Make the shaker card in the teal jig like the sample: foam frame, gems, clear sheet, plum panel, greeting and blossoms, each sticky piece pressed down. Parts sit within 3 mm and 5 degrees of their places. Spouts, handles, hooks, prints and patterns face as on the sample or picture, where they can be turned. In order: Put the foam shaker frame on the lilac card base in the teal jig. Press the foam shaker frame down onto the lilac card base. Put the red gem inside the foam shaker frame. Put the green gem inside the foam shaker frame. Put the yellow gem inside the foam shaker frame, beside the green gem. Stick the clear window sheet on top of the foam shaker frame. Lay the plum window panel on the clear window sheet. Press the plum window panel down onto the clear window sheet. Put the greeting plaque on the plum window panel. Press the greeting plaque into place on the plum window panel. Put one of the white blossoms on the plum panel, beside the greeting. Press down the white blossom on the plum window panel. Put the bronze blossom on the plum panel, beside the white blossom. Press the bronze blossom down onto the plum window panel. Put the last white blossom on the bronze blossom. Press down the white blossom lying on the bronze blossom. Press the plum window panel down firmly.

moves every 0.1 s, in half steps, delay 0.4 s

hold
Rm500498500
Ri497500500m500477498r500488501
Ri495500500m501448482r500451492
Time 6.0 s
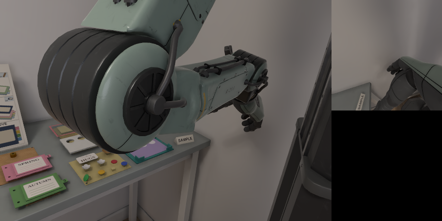C522 R553564416468570564595522523115t519487648i527625649m505626650r484626645e489515302

Ri493500499m502435455r502430465
Rm502453450r503440438
Rm502480464r504472444
hold
Rm500498492
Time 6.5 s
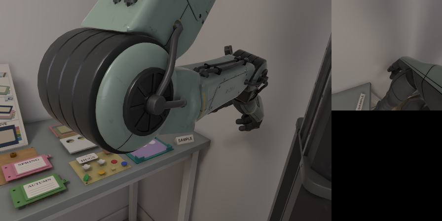C522 R553564416468570564595522523092t519487648i522623649m506573631r483577636e489515302

Ri500501500m500499494
R499500504498496499500t500503501i500497500
R494500511498492499500t500507501i500494500
R488498521497486495500t500510501i500491500
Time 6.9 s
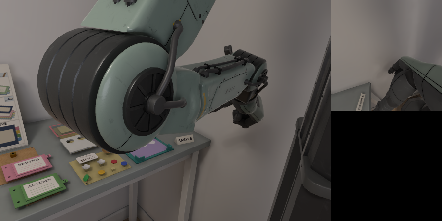C522 R553564415468570564595522523081t520487647i520621650m508553594r487549580e489515302

R485498531495478491500t500511500i500490500
R481498539495472491500t500510500i500490500
R475498544495468491500t500510500i500489498
R469498547493468489500t500510500i500489492
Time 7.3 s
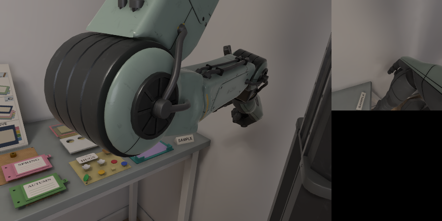C522 R552564418466572561594520529070t520494649i520614650m508552590r487549580e493517301

R466498547493468489500t500510495i501490486
R465498546495466488500t501511488i502491483
R462498546495466488500t501510484i502491488
R458498545496468489500t501507487i501491495
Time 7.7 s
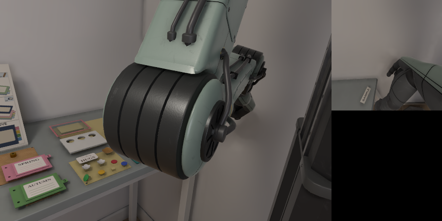C522 R546564427459577549586515549050t520507649i520599647m508552590r487549580e506524304

R455498546496468489500t501507491i501490499
R450498545497466487500t501508495
R449498544497466487500t501510498i501495500
R445500543497468487500t500508499i500496500
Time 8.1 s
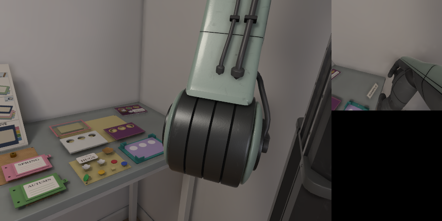C522 R537564436456583535572509568030t521520633i522587631m508552590r487549580e519530311

R440498542499468489500t500506500i500497500
R437498539499468489500t500501500
R434498536499468489500t500501500
R430498536500466487500t500502500
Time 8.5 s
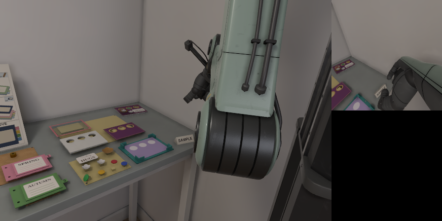C522 R526564445458588522554505584016t522530629i523579631m508552590r487549580e528536322

R425498532500466487500t500500499i500498499
R422498529500468487500t501503498i501496498m500500498r500500498
R419498527502468488500t500501500i500499500m500501500r499500500
R415498521502466488500t500503500i500498500m500500499r500500499
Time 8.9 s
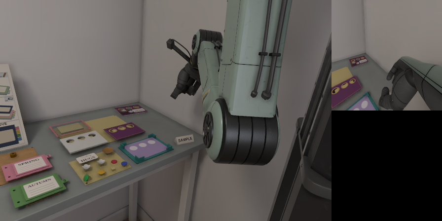C522 R511564453463592511531501595012t522533629i523577631m508552590r487549580e533539335

R414500517502466488500t500505499i500497499m500500497r500500497
R409498513503468490500t500501500i500502500m500500501r500500501
R407498509503468490500
R404500504503466490500r500500502
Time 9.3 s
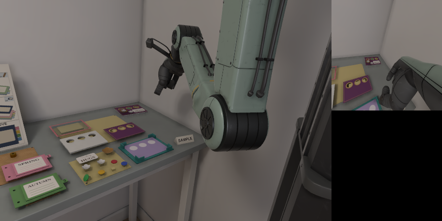C522 R493564458471596503506499600009t522535628i524575630m508552589r486549579e533541348

R402500500503466490500
R399498495503468490500
R398498489506468489500
R397500483506468489500
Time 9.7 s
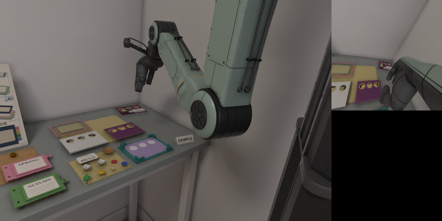C522 R473564460481598499481497598009t522537628i524577630m508552589r486549580e529541360

R397500478505468491500
R405500474505470491500
R415500472505474494500
R431500474504478495500
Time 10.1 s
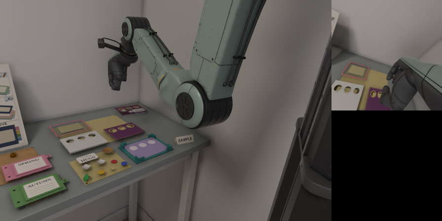C522 R451564458490600499457497590009t522536628i524577630m508552590r487549580e521539369

R448498478503484497500
R466500485501490498500
R479500491501494498500
R491500495500496500500
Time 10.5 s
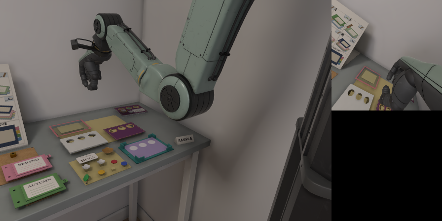C522 R432564452497600501439497579009t522536628i524577630m508552590r487549580e513537373

hold
hold
hold
R498500499 B500500499
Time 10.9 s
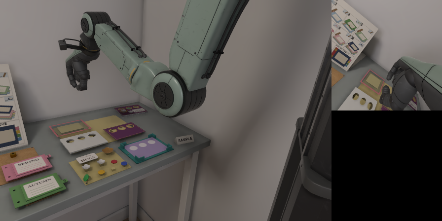C522 R426564450499600502434498576009t522536628i524577630m508552590r487549580e510537374

R497500497 B500500497
R497500497 B500500496
R495500496500498500500 B499500494
R494500492 B499500492
R492500491500498500500 B499500490
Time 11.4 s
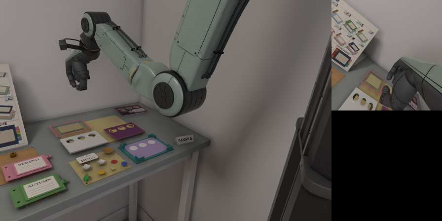C522 R426564450498600502435497576009t522536628i524577630m508552590r487549580e510537374

R489500488500498500500 B499500489
R485500487500496500500 B499500488
R483500483500496500500 B499500487
R480500481500496500500 B499500486
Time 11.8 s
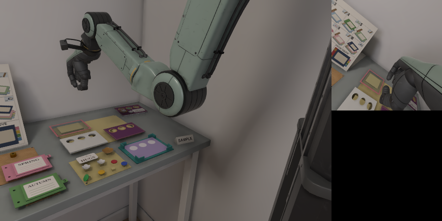C522 R428564451498600502435497576009t522536628i524577630m508552590r487549580e511537375

R479500478500494500500 B499500486
R479498478500494500500 B499500485
R475498477500494500500 B499500484
R475500477500494500500 B498500483
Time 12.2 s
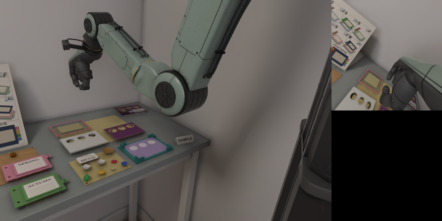C522 R429564452499600502436498577009t522536628i524577630m508552590r487549580e511537375

R475500477500494500500 B498500483
R475500474499494502500 B499500483
R473498473499494502500 B499500483
R472500472500492500500 B498500483
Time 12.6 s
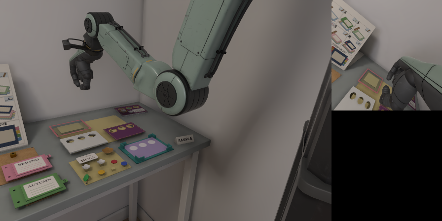C522 R429564453499600502436498577009t522536628i524577630m508552590r487549580e512536376

R473500473500492500500 B498500483
R473500473500494500500 B499500483
R475500474500494500500 B499500484
R473500473500492500500 B499500486
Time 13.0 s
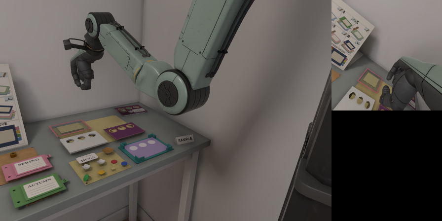C522 R429564453499600502437498578009t522536628i524577630m508552590r487549580e513536377

R475500474499494502500 B499500487
R476500475499494502500 B499500487
R479500478500494500500 B499500488
R481500479500496500500 B499500490
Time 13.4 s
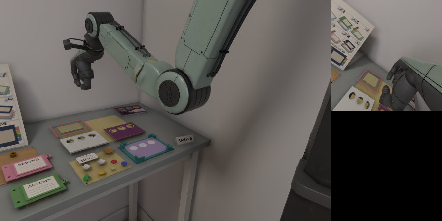C522 R429564453499600502437498577009t522536628i524577630m508552590r487549580e513536377

R481500482500496500500 B499500492
R484500485500496500500 B499500493
R486500486500496500500 B499500494
R489500488 B500500496
